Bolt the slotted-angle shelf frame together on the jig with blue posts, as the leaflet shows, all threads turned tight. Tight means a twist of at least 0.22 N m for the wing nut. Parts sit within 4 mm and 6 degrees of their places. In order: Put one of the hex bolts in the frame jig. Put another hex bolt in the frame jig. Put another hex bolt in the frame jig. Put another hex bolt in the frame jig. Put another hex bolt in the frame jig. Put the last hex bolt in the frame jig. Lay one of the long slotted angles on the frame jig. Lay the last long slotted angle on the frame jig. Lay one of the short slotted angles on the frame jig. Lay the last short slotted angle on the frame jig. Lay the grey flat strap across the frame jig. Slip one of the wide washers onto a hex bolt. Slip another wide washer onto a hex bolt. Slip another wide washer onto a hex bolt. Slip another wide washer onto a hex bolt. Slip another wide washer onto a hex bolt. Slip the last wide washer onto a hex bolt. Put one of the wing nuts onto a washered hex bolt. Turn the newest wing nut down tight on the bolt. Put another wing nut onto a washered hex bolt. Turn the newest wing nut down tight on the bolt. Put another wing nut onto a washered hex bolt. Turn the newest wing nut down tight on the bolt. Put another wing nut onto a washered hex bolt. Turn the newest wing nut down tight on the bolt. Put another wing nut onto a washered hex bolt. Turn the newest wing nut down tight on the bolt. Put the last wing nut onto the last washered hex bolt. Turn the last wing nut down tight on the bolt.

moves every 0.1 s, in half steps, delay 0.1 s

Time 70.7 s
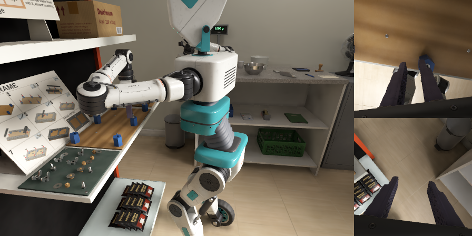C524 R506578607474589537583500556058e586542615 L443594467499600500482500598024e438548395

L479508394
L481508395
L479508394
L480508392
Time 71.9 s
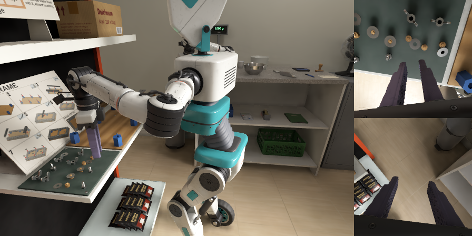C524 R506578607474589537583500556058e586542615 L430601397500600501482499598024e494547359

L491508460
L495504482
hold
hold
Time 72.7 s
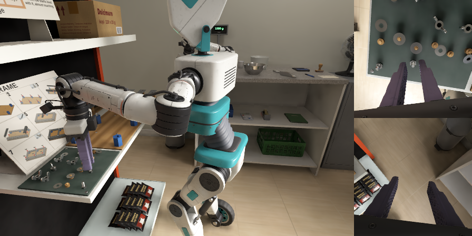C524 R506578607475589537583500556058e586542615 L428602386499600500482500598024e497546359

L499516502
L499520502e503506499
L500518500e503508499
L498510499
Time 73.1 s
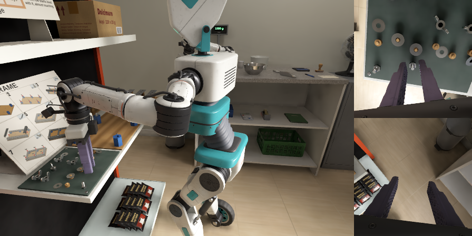C524 R506578607475589537583500556058e586542615 L428606387500600500482500598024e497546359

hold
hold
L500500500500500500476
hold
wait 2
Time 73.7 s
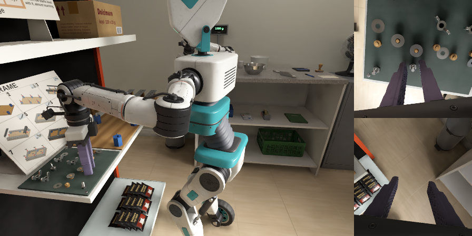C524 R506578607474589537583500556058e586542615 L427607387499600500482500598024e497547359

hold
hold
L500498500
L500488500
L497476501
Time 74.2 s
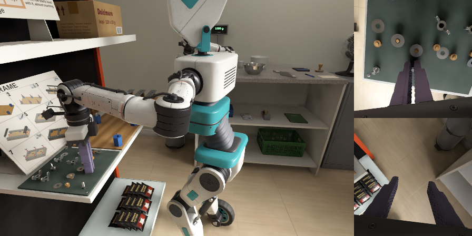C524 R506578607474589537583500556058e586542615 L427607386499600500482500598006e497547359

L485480508
L469486518500504500500
L444488533500508500500
L425484548500510500500
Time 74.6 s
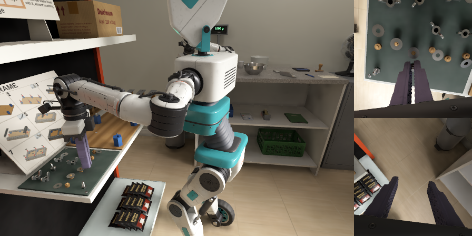C524 R506578607474589537583500556058e586542615 L424603388499600500483500599006e493547360

L421486561500510500500
L424486569499510502500
L432486576499510502500
L440486582499512502500
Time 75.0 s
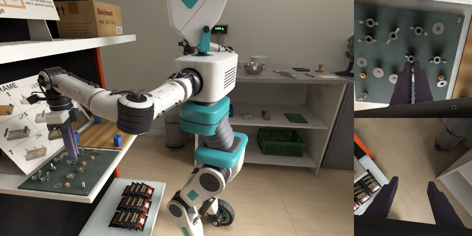C524 R506578607474589537583500556058e586542615 L408599401500600500490500600006e472547365

L448488588501512503500
L457488592502512501500
L465490594500510500500e433500554
Re503496499 L475492592500510500500e442496554
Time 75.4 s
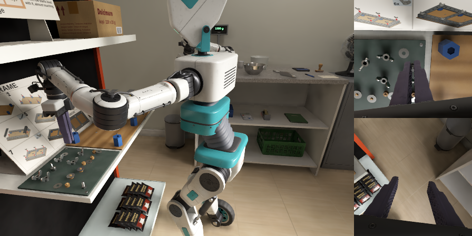C524 R506578607474589538583500556058e586542615 L396597420500600500499500600006e454549376

L484494573
L490498547501504503500
L496500522
hold
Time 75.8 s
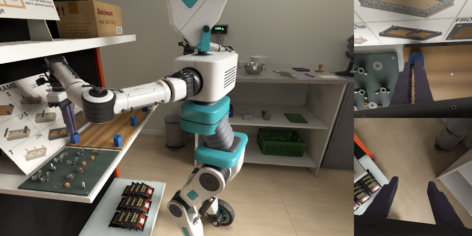C524 R506578607475589537583500556058e586541615 L392595436499600500504500600006e445549386

hold
hold
L500502500
L500506500
L500510500
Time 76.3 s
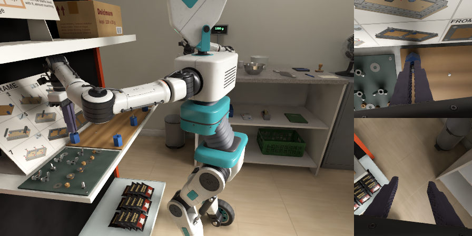C524 R506578607475589537583500556058e586541615 L392596437499600500505500600006e444549386

L500514500
L500512500
L500506500
L500502500
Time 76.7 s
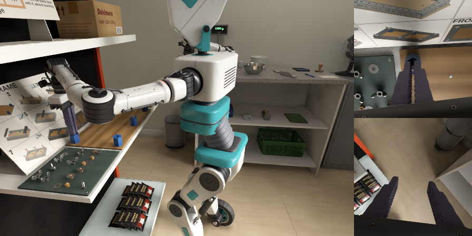C524 R506578607475589537583500556058e586541615 L392598437499600500505500600006e445550386

hold
hold
L500500500501500498518
hold
hold
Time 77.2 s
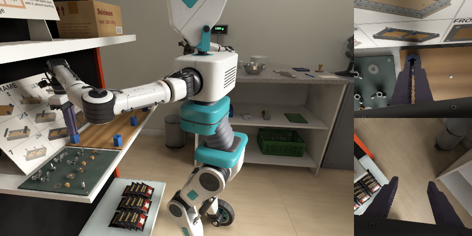C524 R506578607474589537583500556058e586541615 L392599437499600500505500600006e445550386

hold
L500498500
L500480500
L501464498
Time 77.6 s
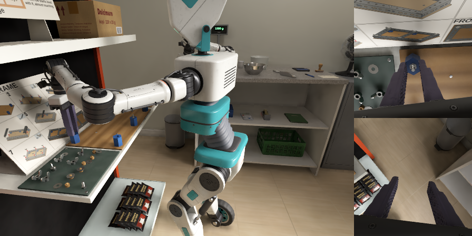C524 R506578607475589537583500556058e586541615 L392598437500600500505500600024e445550386

L503472486
L505492467
L509504440
L515508420
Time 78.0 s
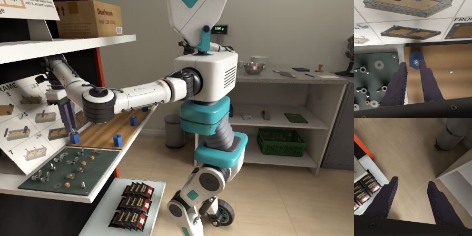C524 R506578607475589537583500556058e586541615 L392593433499600500505500600024e446549385

L520510410
L524512410
L529512409
L535512410
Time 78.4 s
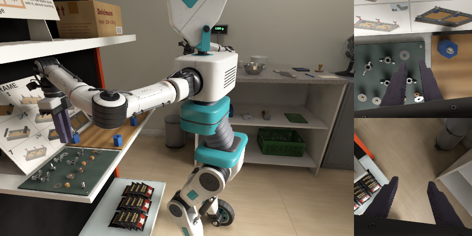C524 R506578607474589537583500556058e586541615 L397595415499600501505499600024e457548374

L541512411e569496460
L547512414e572500462
L551510418
L557510421
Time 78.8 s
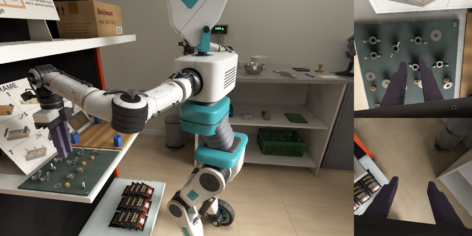C524 R506578607475589537583500556058e586542615 L405598395500600501505499600024e473548365

L562510424498500499500
L564510429
L566510434e578502487
L565510441e578506491
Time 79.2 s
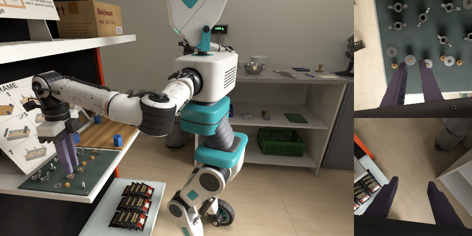C524 R506578607474589537583500556058e586542615 L418600379499600500505500600024e490546360

L550508458e555504496
L531506473
L515504487
hold
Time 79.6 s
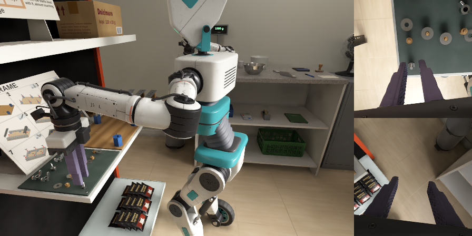C524 R506578607474589537583500556058e586541615 L429602369499600500505500600024e503547359

hold
hold
L497504501
L497510501
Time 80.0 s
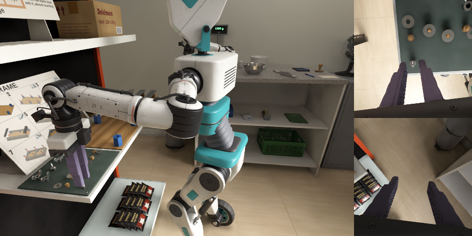C524 R506578607475589537583500556058e586541615 L430602368500600500505500600024e504547359

L497516501
L498520499
L498518499
L498510499
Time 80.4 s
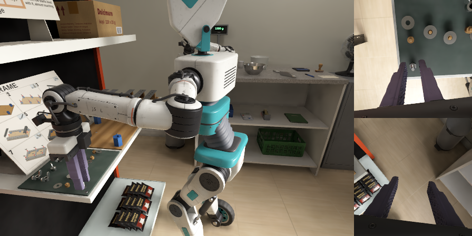C524 R506578607475589537583500556058e586541615 L429606368500600500505500600024e504547359

L500504500
hold
hold
L500500500500500500476
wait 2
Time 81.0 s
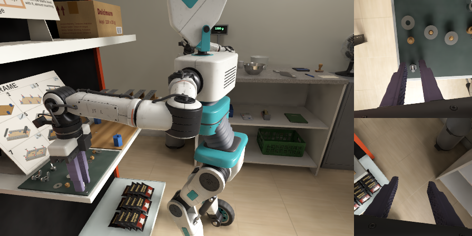C524 R506578607474589537583500556058e586541615 L429607368500600500505500600024e504547359

hold
hold
hold
L500500500
L500492504
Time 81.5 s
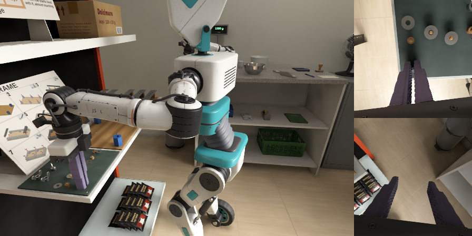C524 R506578607474589537583500556058e586541615 L429607368500600500505500600006e504547359

L502484514
L507480541500502500500
L512478571
L515478592500504500500e487502500
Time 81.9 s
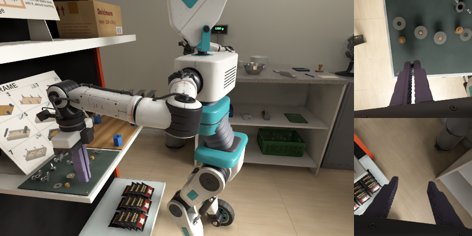C524 R506578607475589537583500556058e586541615 L430603375499600500506500600006e503547359

L516480604e473508500
L516484608501504498500
L516484608
L518484609503502499500
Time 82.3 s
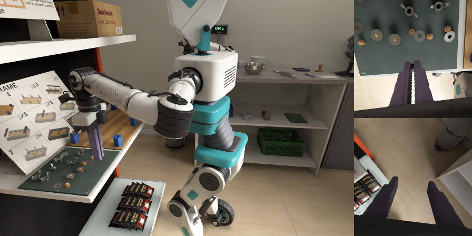C524 R506578607475589537583500556058e586541615 L434599397499600499508501600006e498547359

L518484609503504499500
L517488606e420508517
L515490601503502499500
L511494577503502499500
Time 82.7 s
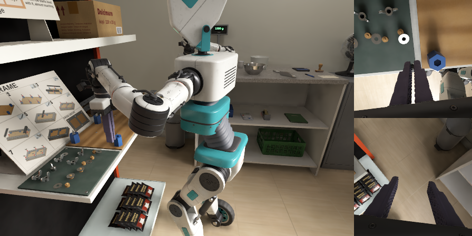C524 R506578607475589537583500556058e586541615 L438596420499600499510501599006e483547361

L508498551
L505500527
hold
hold
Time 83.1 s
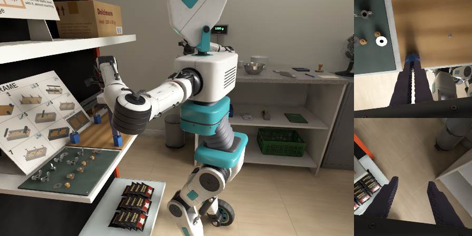C524 R506578607474589537583500556058e586542615 L439596430500600500511500599006e472548365

hold
L498504499
L498506499
L501510498
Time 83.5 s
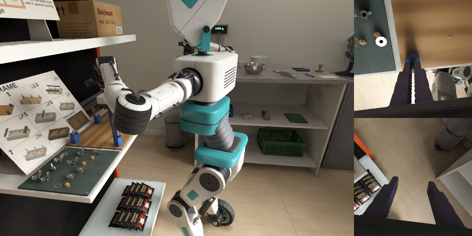C524 R506578607474589537583500556058e586542615 L439596430500600500511500599006e473548365

L501512498
L500512500
L500512500
hold
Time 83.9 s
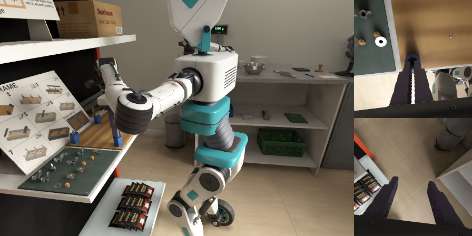C524 R506578607474589537583500556058e586542615 L439597430499600500511500599006e473547365

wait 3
L500510500
L499508497
L498506499
L499506502
hold
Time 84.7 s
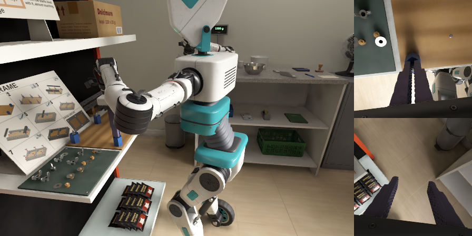C524 R506578607474589537583500556058e586542615 L439597430500600500511500599006e473547365

L502506501
hold
hold
L503506499
hold
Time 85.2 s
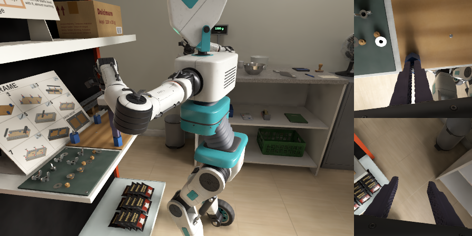C524 R506578607474589537583500556058e586542615 L439597430499600500511500599006e473547365

L504506497
L502506496
L500506496
L499506497
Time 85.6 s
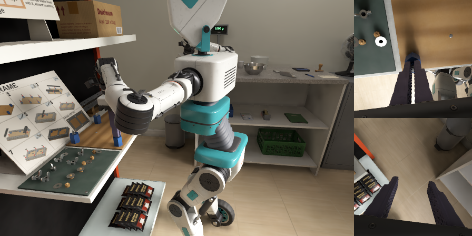C524 R506578607474589537583500556058e586542615 L439597430499600501511499599006e474547365

L496506498
hold
L496506500
L495508502
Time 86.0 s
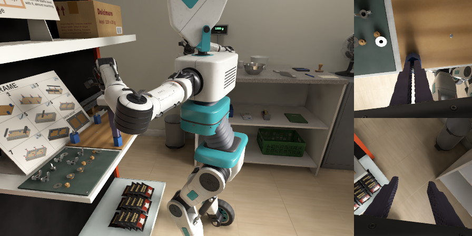C524 R506578607474589537583500556058e586542615 L439597430500600500511500599006e473547365

L496506503
L498506504
hold
L500502500
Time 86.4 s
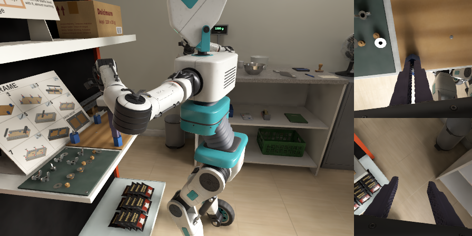C524 R506578607475589537583500556058e586542615 L439598430500600500511500599006e473547365

L500504500
L500506500
L500506500501500503500
hold
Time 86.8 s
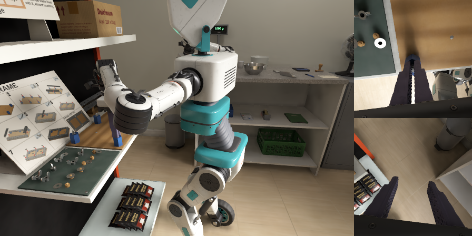C524 R506578607474589537583500556058e586542615 L439599430500600500511500599006e473547365

L500508500
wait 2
L500506500
hold
L500506500500502500500
L500500500500500500500
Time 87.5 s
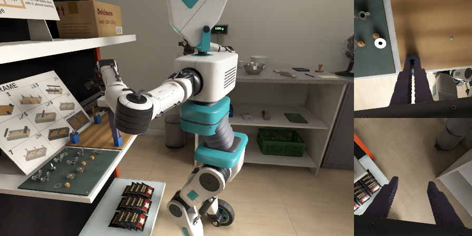C524 R506578607474589537583500556058e586542615 L439599430499600500511500599006e474547365

hold
hold
hold
hold
L500500500500500500518
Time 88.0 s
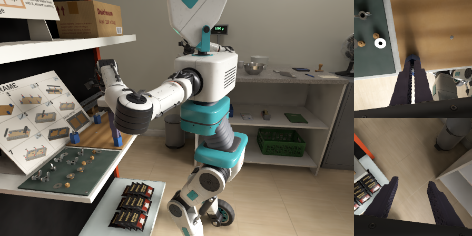C524 R506578607474589537583500556058e586542615 L439599430499600500511500599006e474547365

hold
hold
hold
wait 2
L500492500
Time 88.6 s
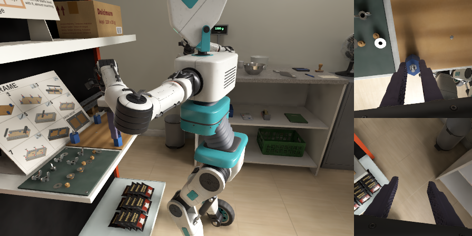C524 R506578607474589537583500556058e586542615 L439599430499600500511500599024e474547365

L500474500
L499466493
L496474476500500504500
L492482454500500509540
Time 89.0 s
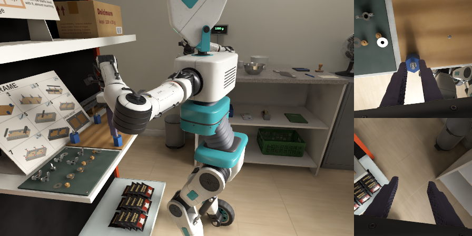C524 R506578607475589537583500556058e586542615 L438594429498600500511500599024e473547365

L487478427502502514540
L482472411504502515540
L482470404503502517540e606488483
L481470404500502518540e603480490
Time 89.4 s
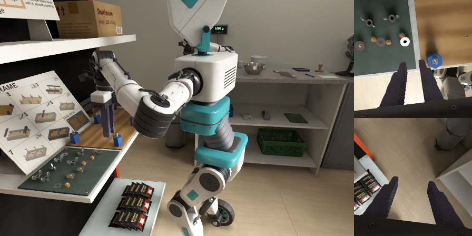C524 R506578607474589537583500556058e586542615 L436589415489599502512499599024e489547360

L482470404500502518540
L484474414499502515540
L489482437499502511540
L494488463499500506540
